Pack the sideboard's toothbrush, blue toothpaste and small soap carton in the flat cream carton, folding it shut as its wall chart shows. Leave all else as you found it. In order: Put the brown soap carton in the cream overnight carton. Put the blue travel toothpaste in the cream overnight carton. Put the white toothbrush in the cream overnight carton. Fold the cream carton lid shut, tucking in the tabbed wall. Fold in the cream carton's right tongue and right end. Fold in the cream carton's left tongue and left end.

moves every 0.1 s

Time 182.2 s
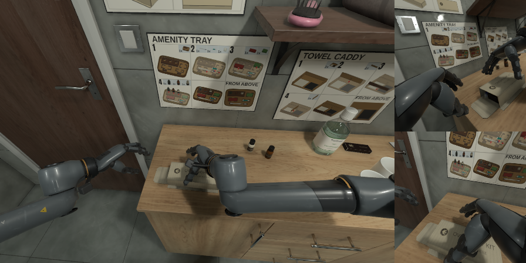C545 R492628332447585505510500599096t517487622i529606623m506607625r482607621e603578282 L450626336558580518465544417046t514475626i527411627m506413626r484416623e373568236

Lt502488498i500502500m500507500r501507499
Lt502491498i500502500m500506500
Li500502500m500506500r500503499
Li500502500m500506500
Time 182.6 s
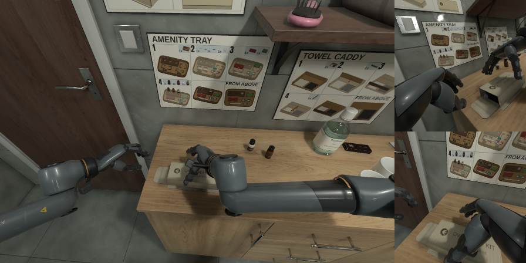C545 R492628332447585505510500599096t517487622i529606623m506607625r482607621e603578282 L450626336558580518465544417028t517462623i527413627m506421626r485423622e373568236

Lt500499500i500502500m500506500
Lm500506500
Li500502499m500507499
Lm500507499
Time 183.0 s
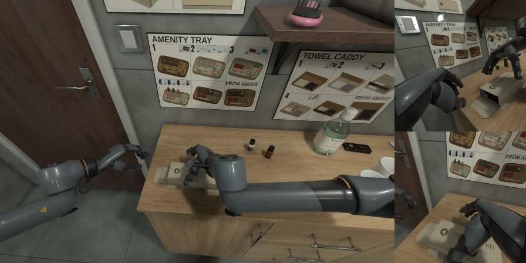C545 R492628332447585505510500599096t517487622i529606623m506607625r482607621e603578282 L449626336558580518465544417022t517461623i527416627m506429626r485423621e373568236

Lt500501500i500502499m500507499
Li500504499m500505499
Li500504499
Li500504499
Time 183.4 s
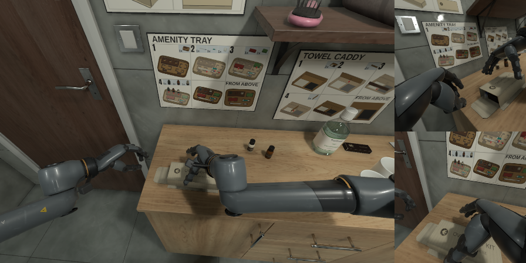C545 R492628332447585505510500599096t517487622i529606623m506607625r482607621e603578282 L449626336558580518465544417016t517461623i526422625m506436624r485423621e373568236

Li500504499m500501500
hold
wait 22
R500508500t500509502i500498501m500498500r500498500
R500517499t500515502i499493501m500492500r501492500
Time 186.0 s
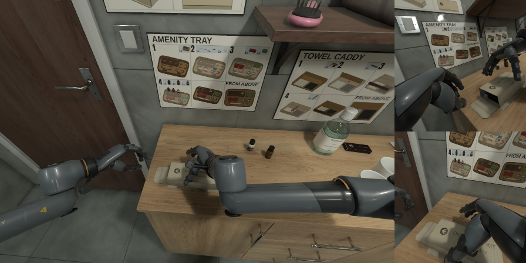C545 R492630332447585505510500599096t517492623i529605624m506606625r482605621e602579281 L450626336558580518465544417015t517461623i526424624m506437625r485423621e373568236

R499521499t500518502i499489502m500488500r501489500
R499520499t500513500i499488500m500489499r501489500
R499518499t500511500i499489500m500488500r501489500e496508498
R499516499t499501500i499490500m500488500r501489500e497506499
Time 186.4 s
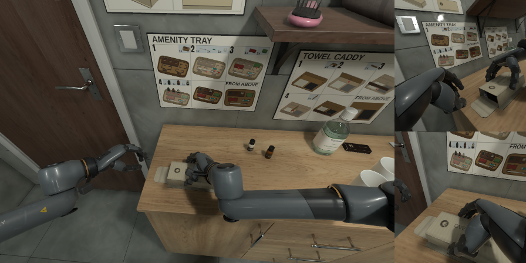C545 R492637332447585506510499600071t517505623i528592625m506593624r483593621e601584280 L449627336558580518465544417015t517461623i526424624m506437625r485423621e373568236

R500511499t499509500i500499500m500499500r500501500
Rt500519499i500496501m500499500r500501500
Rt501530498i500492501r500501500
Rt502528497i499487501m500494500
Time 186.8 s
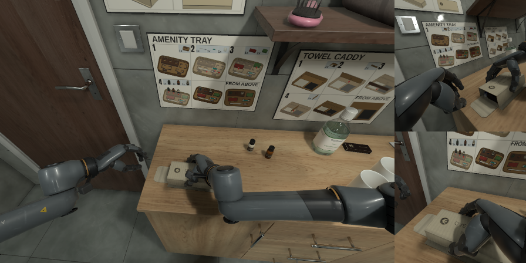C545 R492639332447585506510500600070t517508624i528594625m506595624r483594621e601584280 L450626336558580518465544417015t517461623i526424624m506437625r485423621e373568236

Rt502525497i499485501r500497500
R500502500m500492500 L500500499501500500500
L501502488506503499500
R500501500 L502504476511506498500
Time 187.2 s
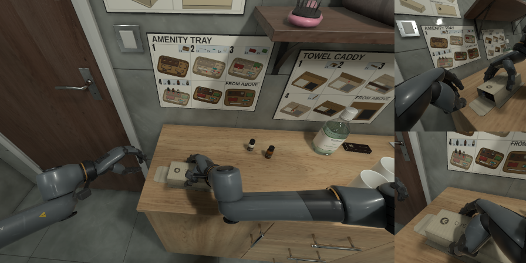C545 R491639332447585506510500600070t517507623i528594625m506595624r483594621e601585280 L450627333559578521463549421015t517461623i526424624m506437625r485423621e374569233

R500494499500498500500 L502505470514507498500
R500486499500494500500 L502505469515508498500
R500483500500489500500 L503505469515509497500
R500486500500486499500 L503505469514509497500
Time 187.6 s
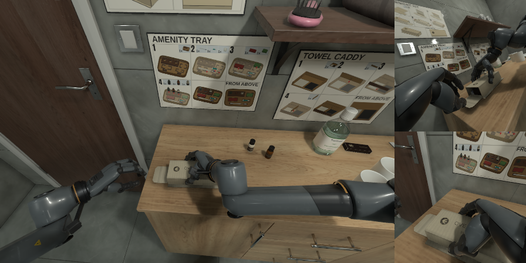C545 R492634331447585500499500600070t517508623i528594625m506595624r483594621e603580280 L451629320564571530457566438015t517461623i526424624m506437625r485423621e378576219

R499488499500484500500 L503505469514508497500
R500489499499483500500e506472506 L502505470515508497500
R501489499499484500500e505470507 L502505471515508497500
R500489499500484500500e503471507 L504506472514508497500
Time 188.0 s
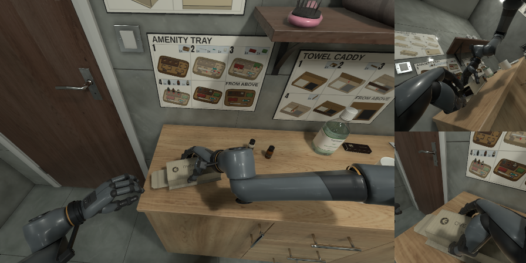C545 R492630330449585486474500597070t517508623i528594625m506595624r483594621e605569283 L452630307570560537454579460015t517462623i526424624m506437625r485423621e382579210

R500490499500483500500e500470508 L506509480513507495500
R500490499500483500500e498466509 L510512491512505492500
R500489499500483500500 L513515500510503489500
R500490499500485500500 L513515506507501489500
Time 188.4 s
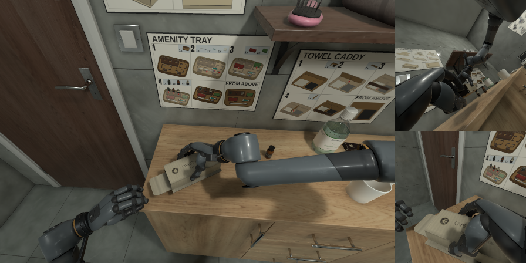C545 R492626329453585474451500587070t517508623i528594625m506595624r483594621e605555286 L457635304579544542462590477015t517462623i526424624m506437625r485423621e387589209

R501493500500491500500 L509509505
L504503502501500498500
hold
R500500500
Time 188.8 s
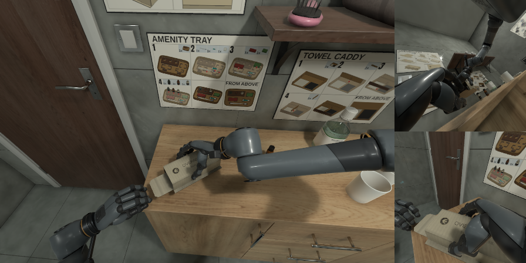C545 R492625329455585472447500585070t517508623i528594625m506595624r483594621e603549288 L458636305581540543466592479015t517462623i526424624m506437625r485423621e390594211

L500500501
L500500507500501500500
L502500513500502500500
L505500512
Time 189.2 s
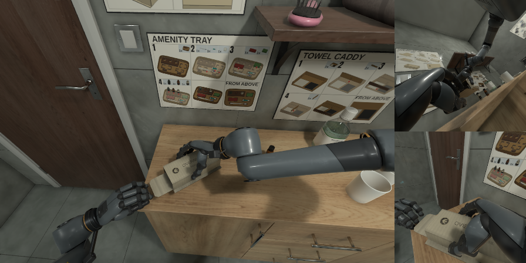C545 R492625329455585472447500585070t517508623i528594625m506595624r483594621e603549288 L459636309582540542466592479015t517462623i526424624m506437625r485423621e389595214

L508500508
hold
R500500499 L502499501
R500503499 L501499501499501501500
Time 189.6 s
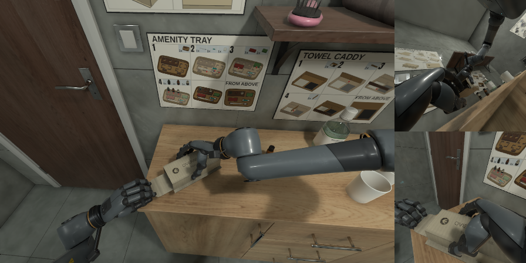C545 R492625329455585472447500585070t517508623i528594625m506595624r483594621e603549288 L461636310582540541465591479014t517462623i526424624m506438624r485423621e390597216

R500507500 L501499501499501502500m500499500
R500511500500499500500 L502501501498500503500m500497501
R500514500t503525498r500496500 L502503501498500504500m500496502
R499516499 L503505501498500504500m500495502
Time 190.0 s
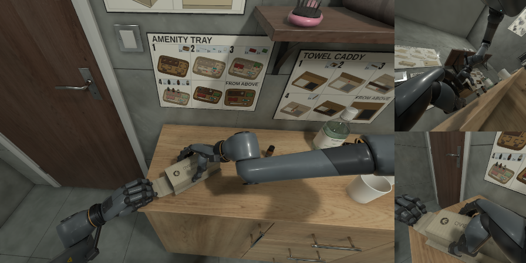C545 R492630329455585472446500584070t517507624i528594625m506595624r483594621e603553288 L461637310580545540461589477014t517462623i526424624m506437625r485423621e388595216

R499517499 L503506502498500504500m500495502
R499517499 L504507502497500504500m500495502
R500516499 L505507503498500504500
R499515499 L505507503498500504500m500499500
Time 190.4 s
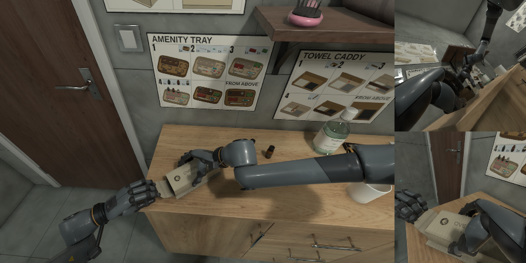C545 R492637329455585472446500584070t517507624i528594625m506594624r483594621e602559288 L463640311577551538456586474016t517462623i526424624m506434626r485423621e388595218

R499513499 L505505503m500502499
R499507499 L504503502499500501500i500501500m500504498
R499503499 Lm500505498r500501499
Li500502501m500504499
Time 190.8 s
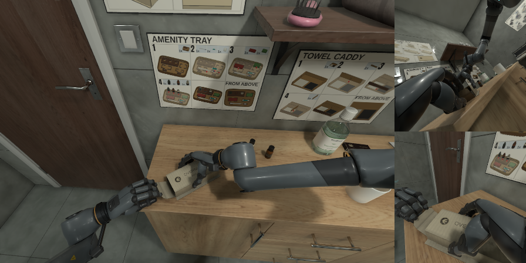C545 R492639330455585472446499584070t517507624i528594625m506594624r483594621e602562288 L464641312576552538455585473013t517461623i526424624m506439624r485425621e388596219

L501502501i500503501m500500501
Lm500498501
Lm500495502r500499501
Li500501499m500492502
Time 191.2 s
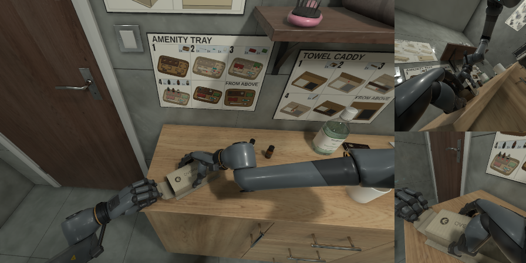C545 R492639330455585472446499584070t517507624i528594625m506594624r483594621e602562288 L464641312576552538455585473013t517461623i526425625m506440624r485424621e388596219

L504501503500500500500i500498499m500492503
L508500505501500498500i500497499m500491503
L510501507502500497500i500499499m500492503
L510501507502500496500i500502499r500502499
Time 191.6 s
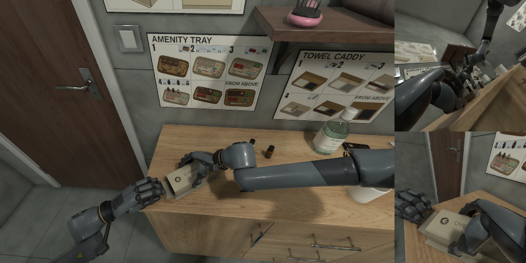C545 R492639330455585472446499584070t517507624i528594625m506594624r483594621e602562288 L467641314578549539458587475018t517461623i526422624m506433626r485423621e390599220

L510500507502501497500i500503500m500498501r500504499
L510500507m500505499r500501500
L507500505500500500500i500501501m500506498
L503500502r500499500
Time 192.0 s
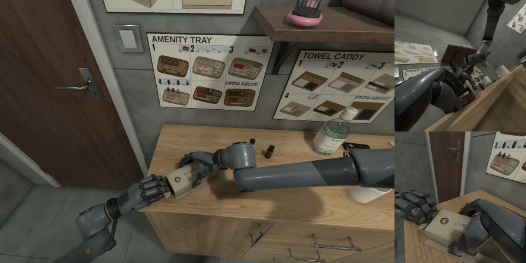C545 R492639329455585472446499584070t518507624i528594625m506594624r483594621e602562288 L470641316579547539460588476015t517462623i526424625m506435625r485425621e391602222

Lm500502499r500499500
Lt500498500m500503499
Lt501496499
Lt501493498m500503499
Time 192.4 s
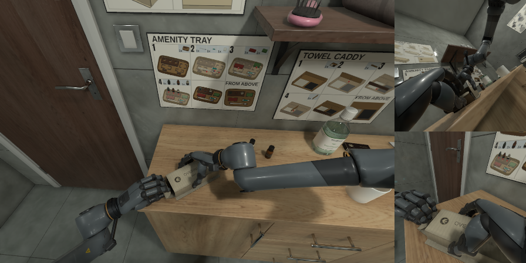C545 R492639329455585472446499584070t518507624i528594625m506594624r483594621e602562288 L470641316579547539460588476014t517461623i526424625m506436625r485424621e392602222

L502499501t501492498m500503499
L504498502t501493498m500504499
R499502499 L505498503t501495498
L505498503
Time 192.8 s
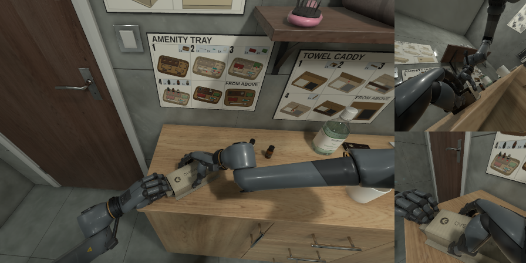C545 R492639329455585472446499584070t518507624i528594625m506594624r483594621e602562288 L472640317579547539460588476009t518456622i526424625m506437625r485424621e392602223

L504495503499500502500
L504493502498500503500
Rt503525497r500496501 L503492502
L503492502
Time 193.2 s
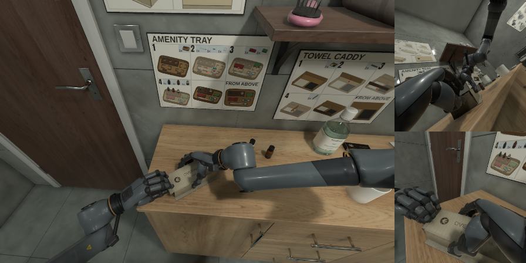C545 R492639329455585472446499584070t518507624i528594625m506594624r483594621e602562288 L473637318578550538457587474008t518456622i526424625m506439624r485424621e391601224

L505494504
L507496505t499508503
L508497505500500500500t498511504
L508499505t498513503
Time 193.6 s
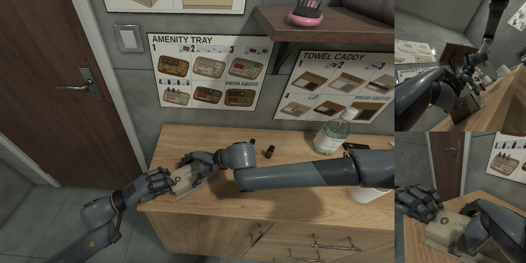C545 R492639330455585472446499584070t518507624i528594625m506594624r483594621e602562288 L476636319578550538457587474012t517463624i526424625m506445621r485424621e391601225

L507501504t498510502
Lt499504500
Lt500498499
R498502497499500500500 Lt500494498
hold
L503501501
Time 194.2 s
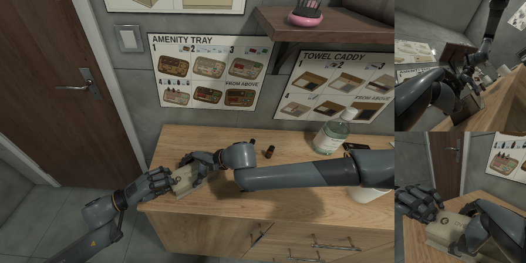C545 R493639330455585472447499585070t517507624i528594625m506594624r483594621e602562288 L476635320578550539457587474015t516467624i526424625m506447620r485424621e391602225

L501498500
L499495499
L500496500t502493499
L502499502t503488498
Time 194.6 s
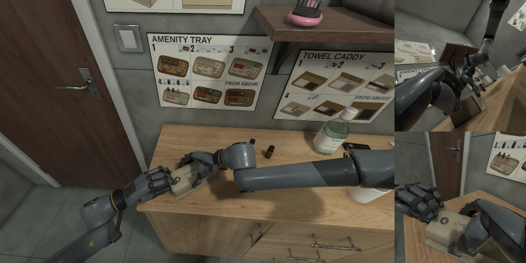C545 R492639329455585472447499585070t518507624i528594625m506594624r483594621e602562288 L476634319578550538457586474017t516466624i526424625m506441624r485424621e390601225

L504501503t504486497
R499502499 L505501503t504484496
Lt503486496
Lt502489496
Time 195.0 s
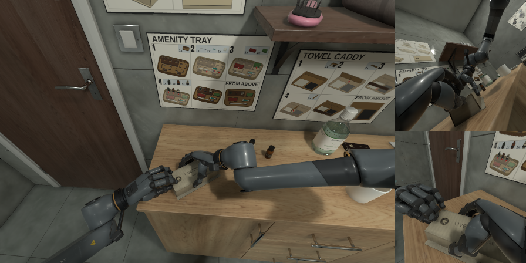C545 R493639330455585472447500585070t517507624i528594625m506594624r483594621e602562288 L477635320577550538457586474009t518458623i526424625m506441624r485424621e391602225

Lt500495498
Lt498500499
Rt503519499i499489501m500495500r500498500 L502497500t498515501i499511500m500495501r501511500
Rt501507500i500496500m500498500r500499500 L495491497t499522500i499506500m500489501r501506500
Rt500499500i500501500m500501500r500501500 L487485493t500528499i500498500m500485501r500498500
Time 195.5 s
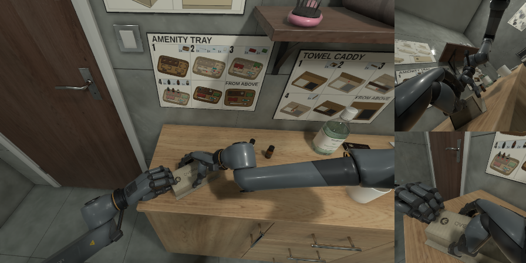C545 R492639329455585472446500584071t517506624i528594625m506594624r483594621e602562288 L476633319578550538457587474019t517469624i525431625m506436624r485431621e390601225

Rt499499500i500501500m500501500 L482481491t500524499i501488500m500484500r499488500
Rt499499500i500502500m500502500r500502500 L479479491t500517500i502484500m500483500r499486500
Rt500498500i500502500m500503500r500503500 L475477494t500513501i502483500m500482500r499484500
R500499500t500494500i500505500m500506500r499506500 L471476496t500513501i502483500m500482500r498483500
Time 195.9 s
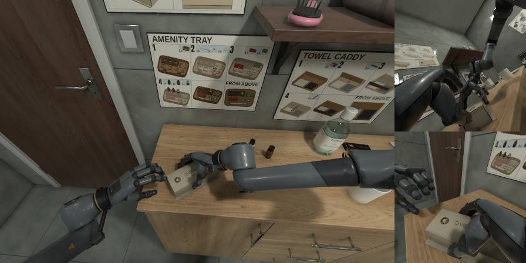C545 R492640329455585472447500585076t517504623i528597625m506597624r483596621e602563288 L467624316578550538457586474064t517495623i527414625m506414625r484415621e385592219

R500488500t500487499i501506500m500510500r499510500 L469477498r499487500
R501476500t500486499i501505500 L470479498
R504469499i500505499m500505500 L476483499
R510469498501501501500m500501500r500502500e510472494 L483488499
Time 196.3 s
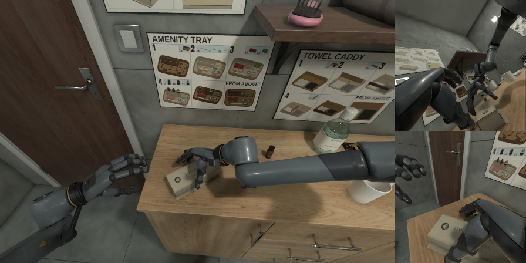C545 R493632329455585472447500585096t517489623i529604624m506606624r482606621e603556288 L455615315578550538457587475085t516504624i528403625m506402625r483403621e381582216

R523474496502505502500i500501500m500499500r500500499 L491493500
R535480493503509504500i500499500r500499500
R542485491503510505500
R543487491504510505500r500499500
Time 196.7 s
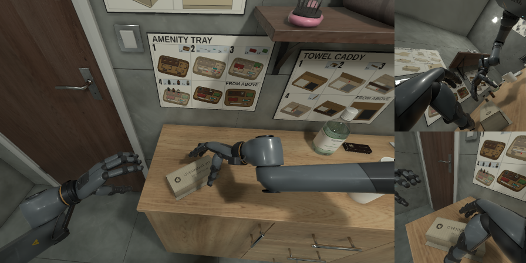C545 R505622327448583481456494590096t517488622i529604624m506606624r482606621e615553274 L452613315578550538457587474085t516504624i528403625m506402625r483403621e380580215

R541489491504510504500
R538490492503509504500
R532492493502507504500
R524494495501505503500
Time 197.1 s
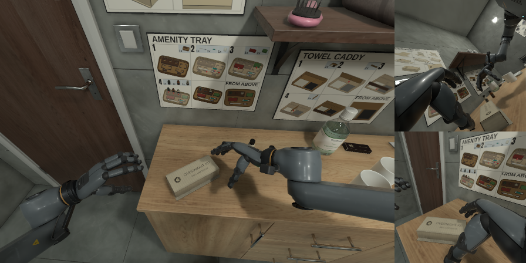C545 R521617324442581492469487594096t517488622i529604624m506606624r482605621e625554254 L452613315578550538457587475085t516504624i528403625m506402625r483403621e380580215

R513497498501503501500
hold
hold
hold
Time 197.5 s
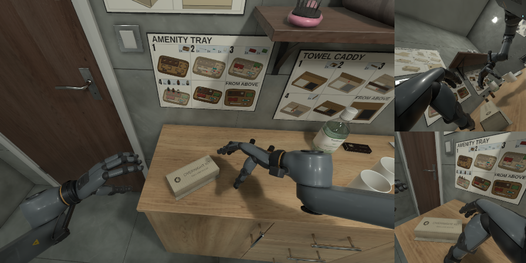C545 R524616324441580495472486595096t517488622i529604624m506606624r482605621e626553250 L452613315578550538457587475085t516504624i528403625m506402625r483403621e381580215

hold
hold
hold
hold
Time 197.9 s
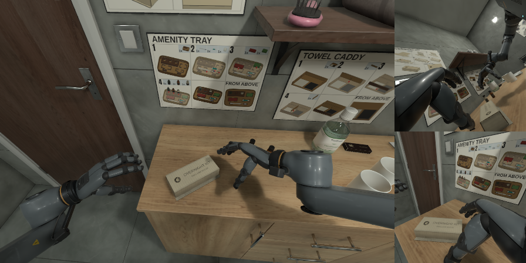C545 R524616324441580494472486595096t517488622i529604624m506606624r482605621e626553250 L452613315578550538457587475085t516504624i528403625m506402625r483403621e380580215

hold
hold
hold
hold
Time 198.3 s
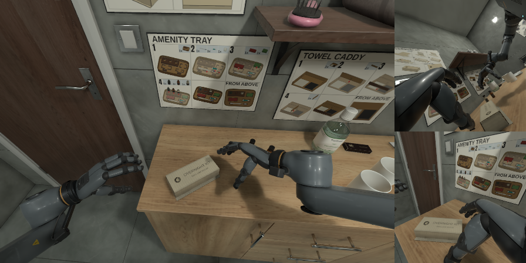C545 R524616324441580494472486595096t517488622i529604624m506606624r482605621e626553250 L452613315578550538457587475085t516504624i528403625m506402625r483403621e380580215

done
